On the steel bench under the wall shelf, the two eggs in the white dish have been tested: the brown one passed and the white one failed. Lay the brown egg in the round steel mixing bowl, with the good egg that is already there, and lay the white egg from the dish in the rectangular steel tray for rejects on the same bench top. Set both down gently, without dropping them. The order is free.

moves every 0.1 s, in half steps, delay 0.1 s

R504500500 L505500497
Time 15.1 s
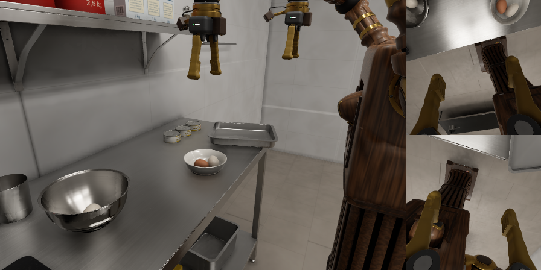C520 R570509459500600501548499588100e637459499 L501518407500600500548500588100e565445361

L503510507501498502500
R503498496 L503532521500498504460
L504562540499494507460
L505590560498492510460
L505606573498490510476
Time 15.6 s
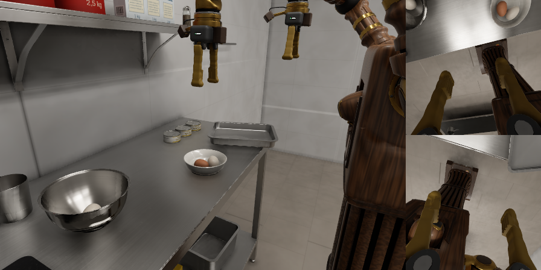C520 R570509459500600500548499588100e637459499 L501524411498600500546501589062e565446364

L505616580499490512500
L505618580501490511500
L507620579502490513500e449590592
L507620579502490513500e438598579
L505620580500490513500e429606570
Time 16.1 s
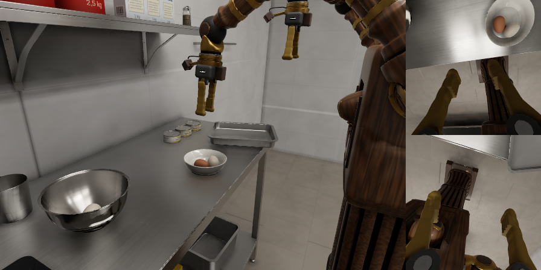C520 R570509459500600500548499588100e637459499 L501550429490599498539506592047e561458383

L504620581502490513500e424616564
L503620579502490513500e427626560
L504620578502490513500e433638559
L505620575502490513500e439648557
L504610567502490513500e443648548
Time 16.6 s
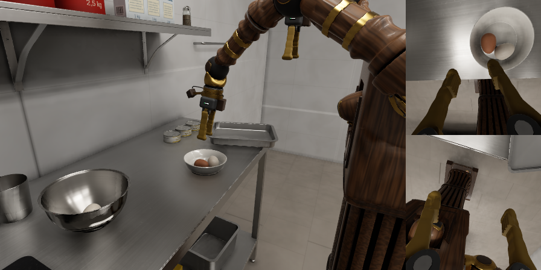C520 R570509459500600500548500588100e637459499 L501575445482598496532510594047e551477394

L501596553e451640537
L501566533502494508500e458616523
L500536513e470584512
Le476560505
hold
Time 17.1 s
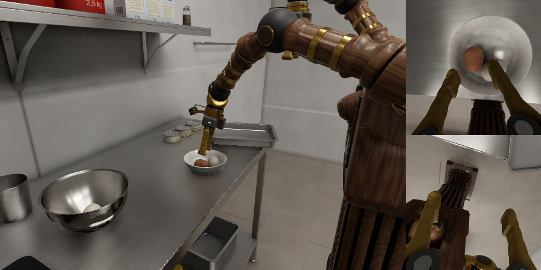C520 R570509459500600500548500588100e637459499 L501589453478598495528511595047e546491398

hold
hold
L499518498
L493538499
L489556496
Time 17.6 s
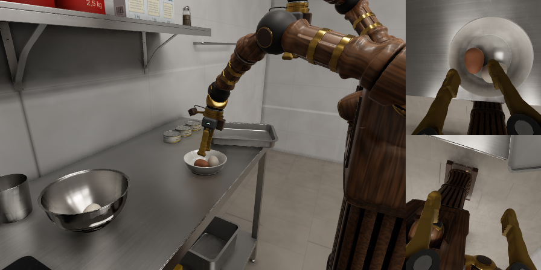C520 R570509459500600500548500588100e637459499 L500591453478597496528510595047e545493398

L488558495
L492550493
L497540495501500502500
L500528496
L500520496
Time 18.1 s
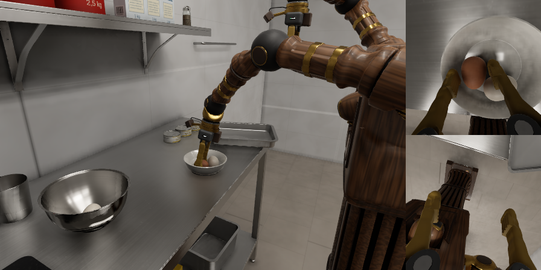C520 R570509459500600500548500588100e637459499 L498601452478597496528511596047e544502399

hold
hold
hold
L505498496500500500491
hold
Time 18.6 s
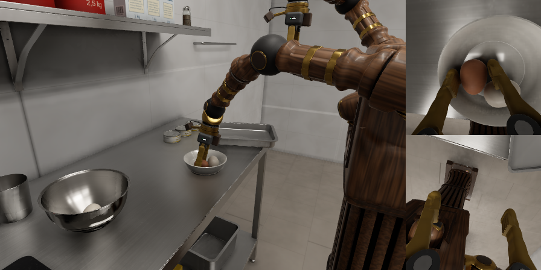C520 R570509459500600500548500588100e637459499 L497603452478597495527511596046e544503400

hold
L507498497
L507496497
L510484497
L513468498
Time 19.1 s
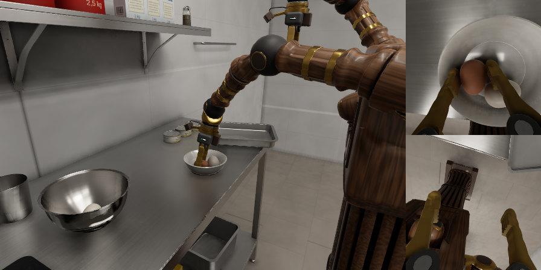C520 R570509459500600500548500588100e637459499 L497603452478597495527511596042e544503400

L513438500
L515416499
L513406498
L510412497
L507438497
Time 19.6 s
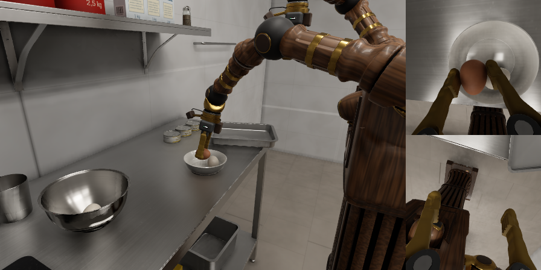C520 R570509459500600500548500588100e637459499 L499589453478597496527511596042e546492398

hold
hold
hold
hold
hold
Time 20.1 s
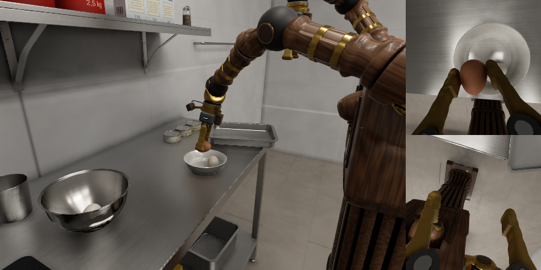C520 R570509459500600500548500588100e637459499 L499585453478597495527511596042e546489397

hold
L507496497
hold
hold
hold
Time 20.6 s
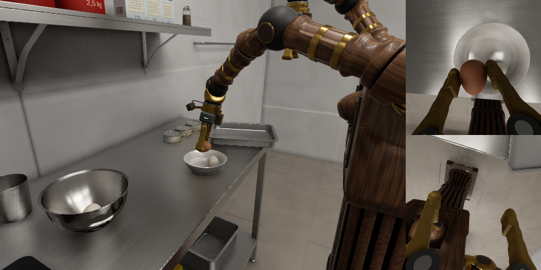C520 R570509459500600500548500588100e637459499 L499585453478597495527511596042e546489397

hold
L489492477501500502500
L472486456504500503500
L448478425506500504500
L434476405506500504500
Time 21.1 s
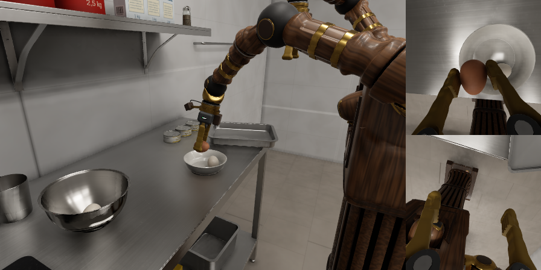C520 R570509459500600500548500588100e637459499 L495583447477597497527510596042e544486393

L423472393506500504500
L419472388506498504500
L415472385506498504500e438510419
L417474385507498505500e437516417
L417476385
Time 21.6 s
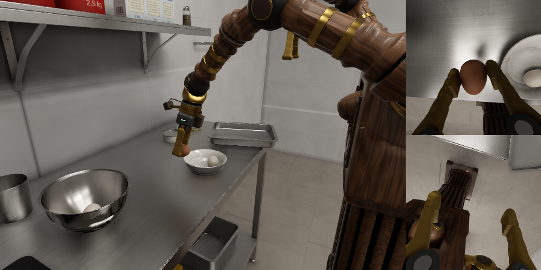C520 R570509459500600500548500588100e637459499 L478578426475597501526506596042e536478377

L417476385505500506500
L416476387505500506500
L415478385507500505500
L415480385507500505500
L415482384507498505500
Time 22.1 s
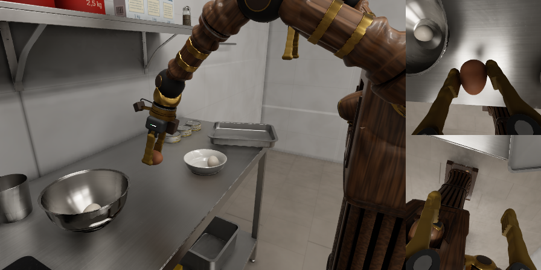C520 R570509459500600500548500588100e637459499 L460574403472596506526502597042e528477358

L417488385506498504500
L419496388506498504500e452582434
L430508407504500505500
L444518427
L469518455502500504500
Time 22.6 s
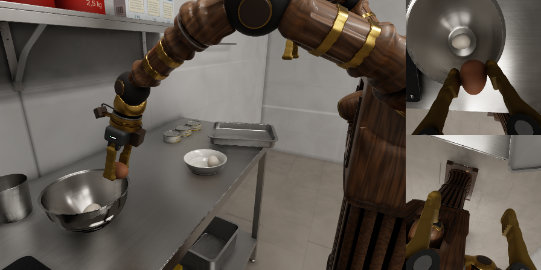C520 R570509459500600500548500588100e637459499 L444574383470595510526498597042e522485342

hold
hold
hold
hold
R504498498
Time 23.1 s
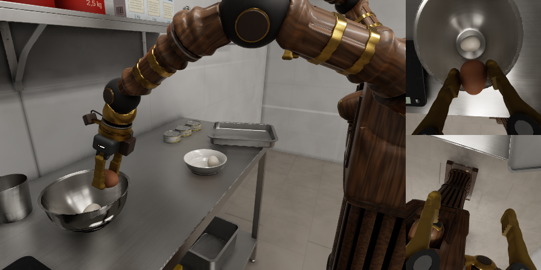C520 R570509459500600500548500588100e637459499 L441576380469595510525498597042e522487340

hold
L506496499
L506496499
hold
L506496499
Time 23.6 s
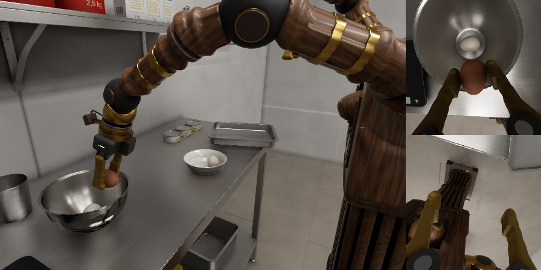C520 R570509459500600500548500588100e637459499 L441576381469595510525498597042e522487341

L506496499
hold
hold
hold
L502516495
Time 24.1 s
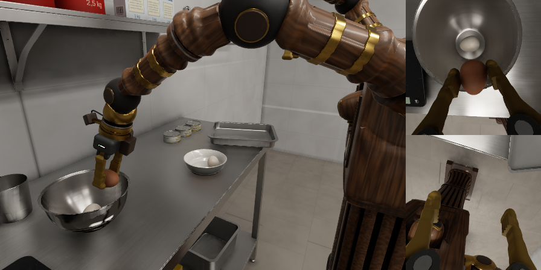C520 R570509459500600500548500588100e637459499 L441576381469595510525498597042e521487341

L497540495499502503500
L491574495
L488594497497502504500
L488596499
L493584499
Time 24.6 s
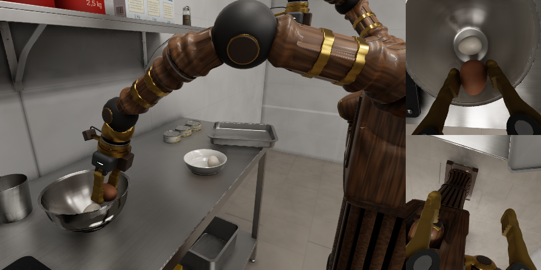C520 R570509459500600500548500588100e637459499 L438590381469595509526499596042e518498344

L494562501
L496544500
L496530502
L499522503
L504516503500502500500
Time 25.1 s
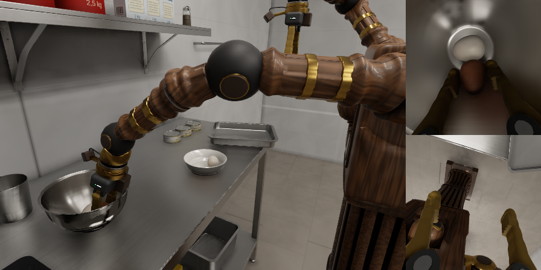C520 R570509459500600500548500588100e637459499 L435601381469594509526499596042e517509348

L505510502
hold
L513502498
hold
hold
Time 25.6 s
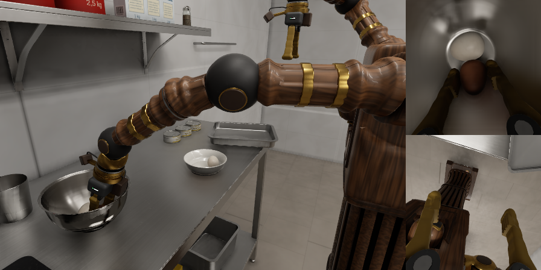C520 R570509459500600500548500588100e637459499 L434603382468594510527499596041e517513349

hold
hold
hold
hold
L521500497
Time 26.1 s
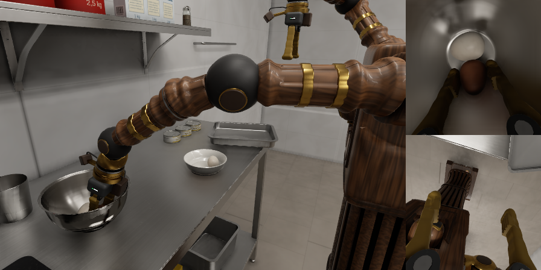C520 R570509459500600500548500588100e637459499 L434603382468594510527499596041e516513349

hold
hold
hold
L520498499499500498510
hold
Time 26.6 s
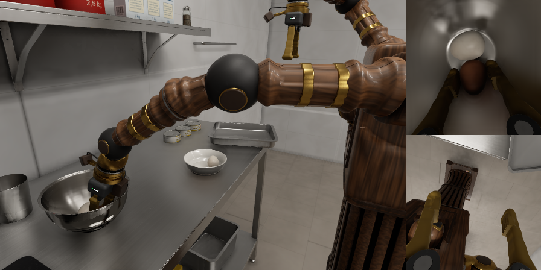C520 R570509459500600500548500588100e637459499 L434603382468594510527499596044e516513348

hold
hold
R501502497500502500500
R489516496500508500500 L519490498
R473536495500516500460 L521478497
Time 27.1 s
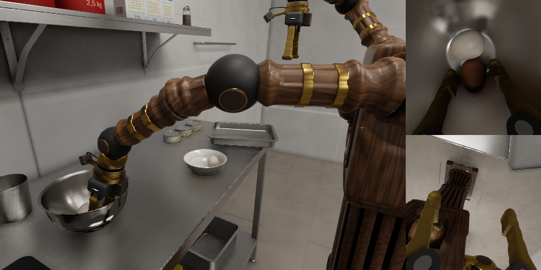C520 R570510459500600500549499587100e636459499 L434602382469594510526499597052e517513349

R452562497500526500460 L520462495498500501500
R434584497500534500460 L522448494
R425598496500538500460 L524428495
R420604495500540500500 L528408493498502501540
R418604496499542503500 L534394492500502500540
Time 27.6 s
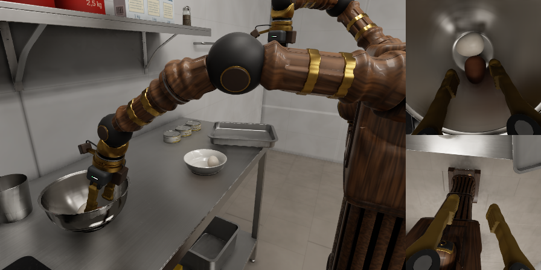C520 R557526459502600500567499574047e624462496 L435591381468594510526499597052e518501346

R420606495499542503500 L543388488500500500540e514442487
R418606496499542503500 L559392485499500498537e523434478
R420606495501542502500 L573402480
R418606496501542502500 L578422478
R420606495501542502500 L572442478
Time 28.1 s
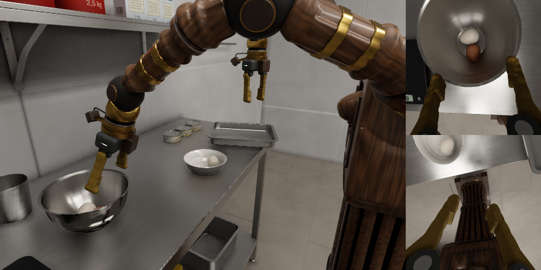C520 R541545458502600500584499554047e610468492 L444573379468594510526499596100e523484339

R420608496499542503500e399586456 L551464486
R420608496498542501500
R420608496498542501500 L512492497
R420606495501542502500
R422606496501542502500
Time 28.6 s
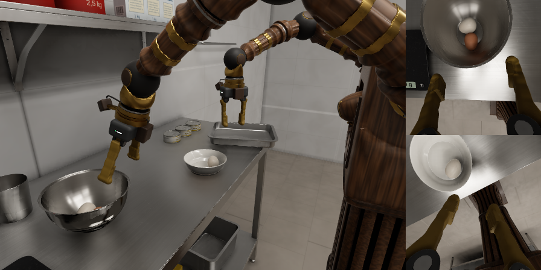C520 R523569458502600498597498524047e591484483 L452567377468594510526499596100e529474335

R427604496501540502500
R440594496501534502500
R457576494501526502500
R478548495
hold
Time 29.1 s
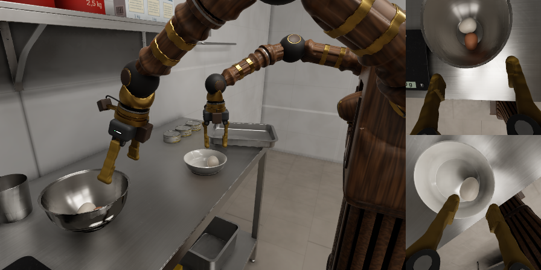C520 R510587457503600498600498502047e581502474 L452567377469594510526499596100e529474335

hold
hold
hold
hold
hold
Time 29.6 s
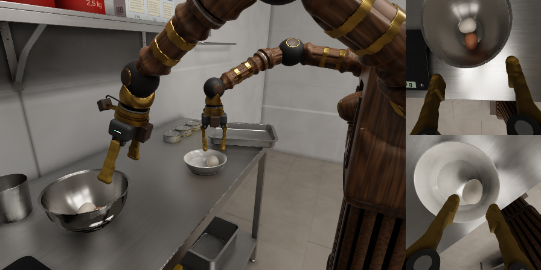C520 R510588457502600498600498502047e580503474 L452567377469594510526499596100e529474335

R506496499
L504496498
R506496499
hold
hold
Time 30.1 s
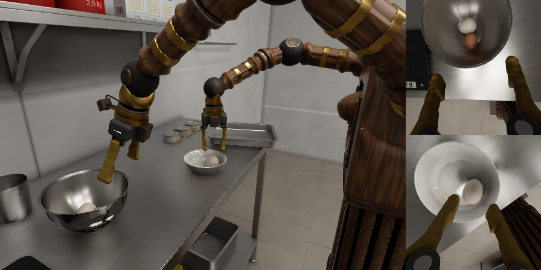C520 R510588457502600498600498502047e580503474 L452567377469594510526499596100e529474335

R506518499
R504540500501502502500
R504558500
R506562499
R508554498
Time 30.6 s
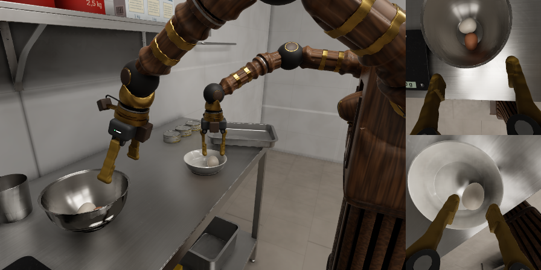C520 R509595458501600498600499501047e580506473 L452567377469594510526499596100e528474335

R508544498
R508530498
R508520498
R508512498
hold
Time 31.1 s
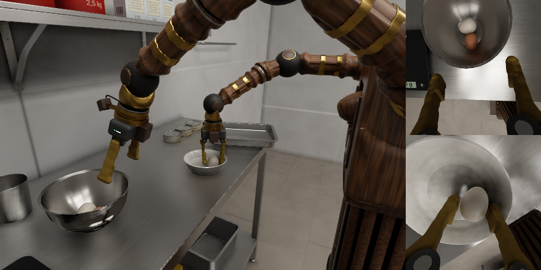C520 R509603458501600498600499501047e579513472 L452567377469594510526499596100e528474335

hold
R508498498500500500491
hold
hold
hold
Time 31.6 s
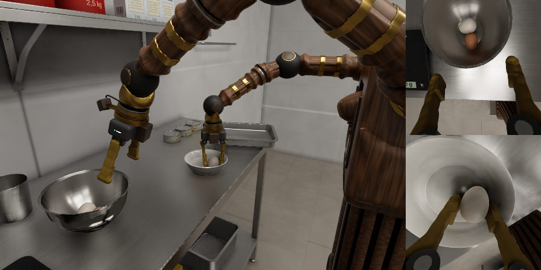C520 R510603458502600498600498501042e579513472 L452567377469594510526499596100e528474335

R508494498
R508482498
R506464499
R506436499e494490483
R506414499e496478487
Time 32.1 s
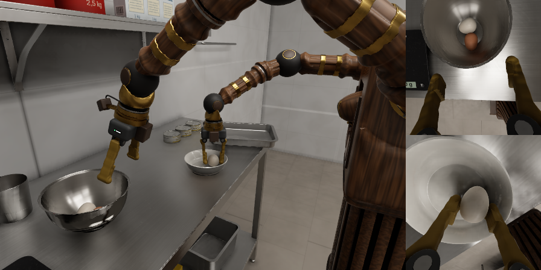C520 R510599458502600498600498501041e579510473 L452567377469594510526499596100e528474335

R506406499
R506414499
R506440499
hold
hold
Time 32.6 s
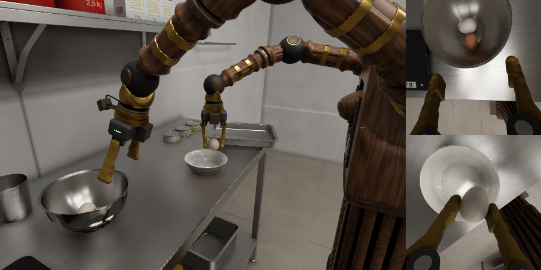C520 R509585458501600498600499501041e581500474 L452567377469594510526499596100e528474335

hold
hold
R515498522
R525500546503500501500
R538502582
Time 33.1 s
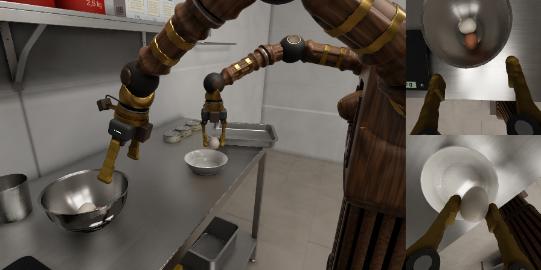C520 R510585459502600498600499501041e581500474 L452567377469594510526499596100e528474335

R547506606503500501500
R551508624503500501500
R554510629504500500500e531526558
R555510631504500500500e531528554
R554510629504500500500
